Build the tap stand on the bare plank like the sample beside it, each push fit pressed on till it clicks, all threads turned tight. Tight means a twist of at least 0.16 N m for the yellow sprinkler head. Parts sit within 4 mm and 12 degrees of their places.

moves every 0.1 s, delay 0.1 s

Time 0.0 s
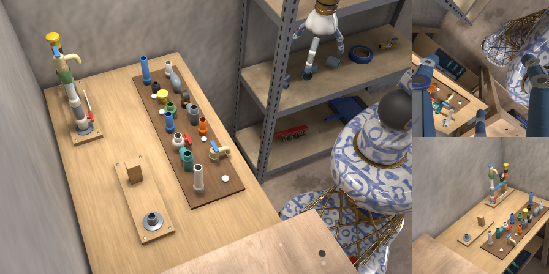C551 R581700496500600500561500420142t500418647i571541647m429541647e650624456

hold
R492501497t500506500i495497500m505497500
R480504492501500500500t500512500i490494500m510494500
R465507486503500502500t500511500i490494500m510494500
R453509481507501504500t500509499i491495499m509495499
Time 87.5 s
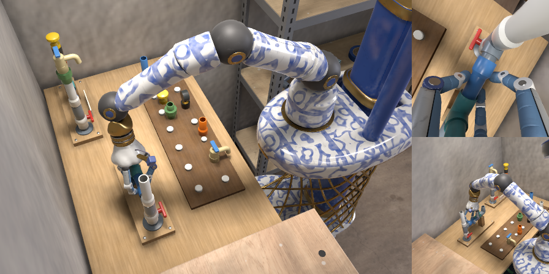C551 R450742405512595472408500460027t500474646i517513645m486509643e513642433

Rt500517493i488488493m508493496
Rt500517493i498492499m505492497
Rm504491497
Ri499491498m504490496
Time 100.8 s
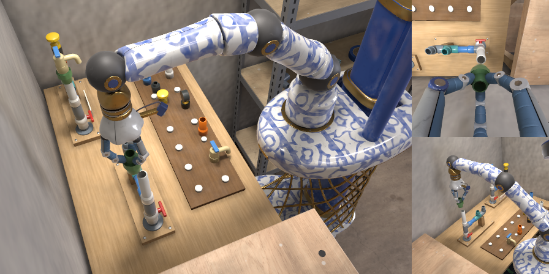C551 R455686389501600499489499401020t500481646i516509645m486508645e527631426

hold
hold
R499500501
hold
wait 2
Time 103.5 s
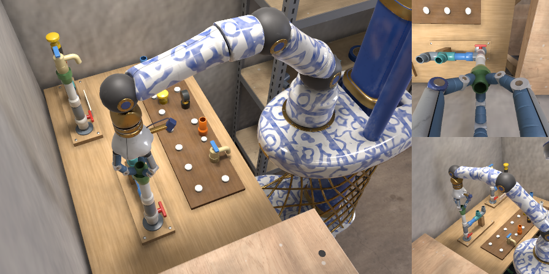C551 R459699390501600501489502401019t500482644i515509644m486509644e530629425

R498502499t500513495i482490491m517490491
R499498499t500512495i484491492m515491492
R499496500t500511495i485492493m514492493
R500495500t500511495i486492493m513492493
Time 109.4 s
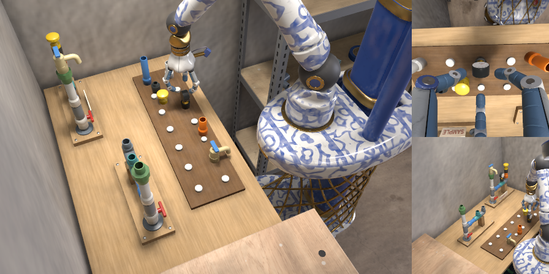C551 R479744506500600500485500401054t500465646i530518646m470518646e529622481

R501526500
R501533500
R500533500
R500528500
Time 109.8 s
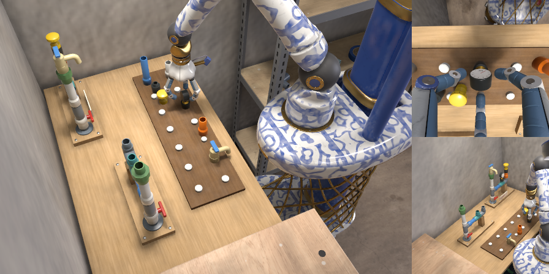C551 R479758506500600500487500401054t500465646i530518646m470518646e522628485

R500519500
R500509500
hold
hold
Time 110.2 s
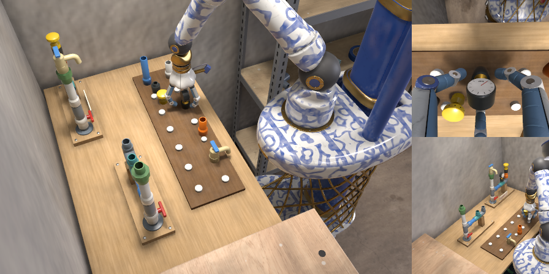C551 R479762506500600500487500401054t500465646i530518646m470518646e519631486

Rt500502500i499499500m501499500
Rt500507500i494496500m506496500
Rt500512500i490494500m509494500
Rt500512500i490494500m509494500
Rt500511500i490494500m510494500
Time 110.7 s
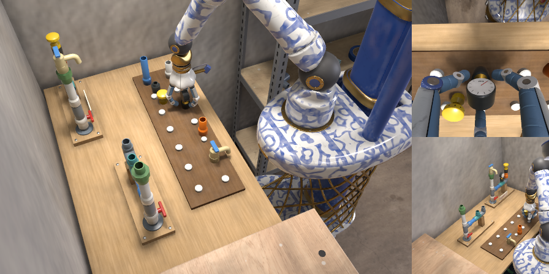C551 R479762506500600500487500401035t500476647i523513646m477513646e519631486

Rt500502499i497498499m503498499
Rt500504498i494496497m506497497
hold
Rt500506499i494496498m505497499
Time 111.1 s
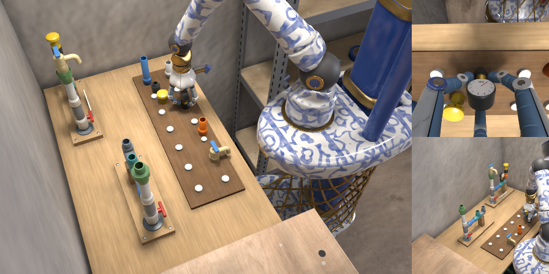C551 R479761506500600500487500401023t500480646i518511645m485509644e519631486

Rt500505499
Ri495497499m503498500
R500501500t500505498i494496498m504498498
Ri493496497m505497498
R500500500t500506497i492495496m506497497
R500490500t500507497i491494495m507496496
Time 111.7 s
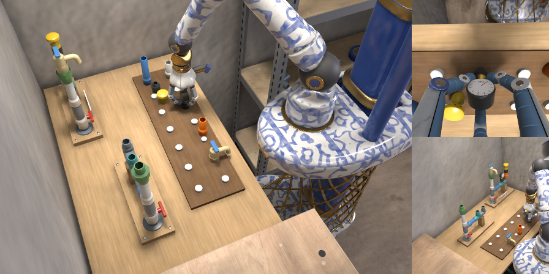C551 R479761506500600500487500401020t500483645i517510645m485508645e520631486

R500478499i490494495m508495496
R496468488502499504500t500506498i489494495
R490464476503499509500
R487467464505500517500t500507497i489493494m510495495
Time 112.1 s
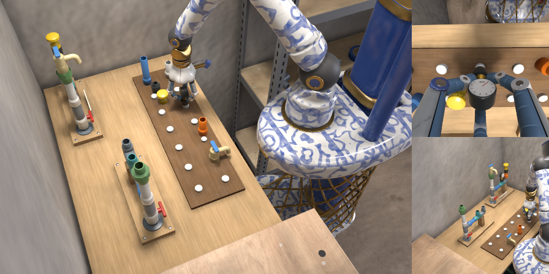C551 R478752503496600502488501401019t500484645i516510645m485508645e527623480

R485475459506500525500t500508496i487492493m512494493
R484480456505500530500t500510495i485490491m514493492
R484481455503499532500m515492491
R483480454500498527500
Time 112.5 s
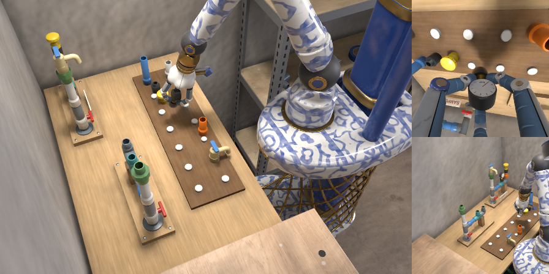C551 R470741486461591509487504401019t500484645i516510646m485508645e538614470

R481479452496498521500
R478478449493497513500
R478478449492497505500
R477477448493497497500
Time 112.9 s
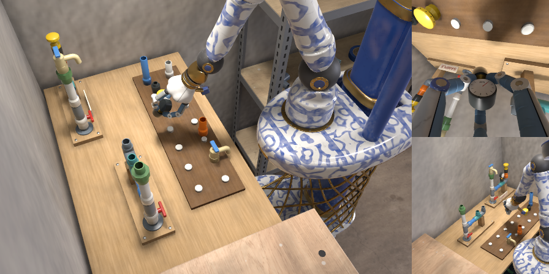C551 R461732466438579502490495401019t500484645i516510646m485508645e542612465

R477477449493497491500
R479480454495497485500
R482483462497498480500
R483483465500499477500
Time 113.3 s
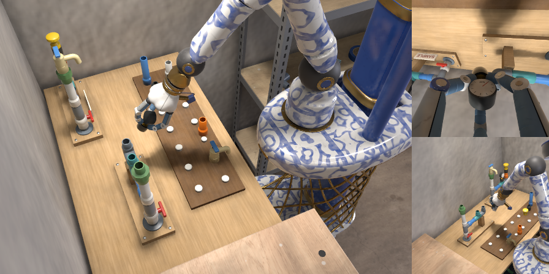C551 R453723446451587494492488401019t500484645i516510646m485508645e541613451

R481482463503500473500
R479481459504500470500
R478482457505499474500
R481486460504499480500
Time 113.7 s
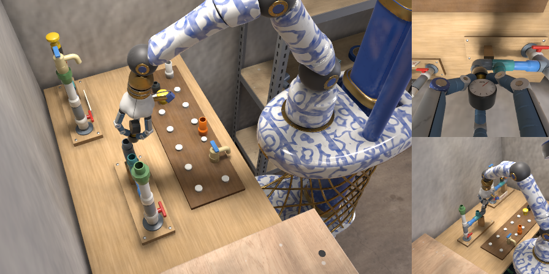C551 R446716430488599498489496401019t500484645i516510646m485508645e526625439

R487496469502500489500
R492504480500500495500
R496505491
hold
